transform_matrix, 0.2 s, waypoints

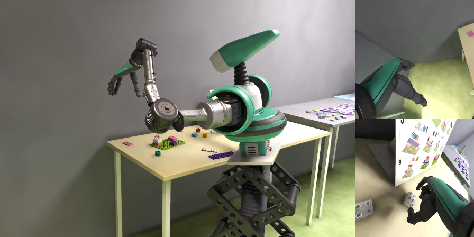R 296 -743 787, 0 0 -100, -8 -100 0, 37, tips 15 11 113, 15 83 114, 6 43 74, -10 40 66, -22 39 60. L 489 263 1164, 0 0 -100, -100 0 0, 96, tips 15 12 123, 21 -106 124, 4 -106 125, -13 -107 122, -28 -104 102. Base. Camera -289 1502 1428, 39 -89 -25, -91 -40 2
right matrix: 0.997 -0.078 0.003 0.296 -0.078 -0.997 -0.002 -0.743 0.004 0.002 -1.000 0.787; gripper: 0.037; thumb: 0.015 0.011 0.113; index: 0.015 0.083 0.114; middle: 0.006 0.043 0.074; ring: -0.010 0.040 0.066; little: -0.022 0.039 0.060
left matrix: -0.001 -1.000 -0.002 0.489 -1.000 0.001 0.003 0.263 -0.003 0.002 -1.000 1.164; gripper: 0.096; thumb: 0.015 0.012 0.123; index: 0.021 -0.106 0.124; middle: 0.004 -0.106 0.125; ring: -0.013 -0.107 0.122; little: -0.028 -0.104 0.102
base: 0.000 0.000 0.000

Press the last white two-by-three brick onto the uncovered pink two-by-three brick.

right matrix: 0.997 -0.077 0.003 0.296 -0.077 -0.997 -0.003 -0.743 0.003 0.003 -1.000 0.787; little: -0.021 0.039 0.060
left matrix: -0.002 -1.000 -0.002 0.489 -1.000 0.001 0.003 0.263 -0.003 0.002 -1.000 1.164
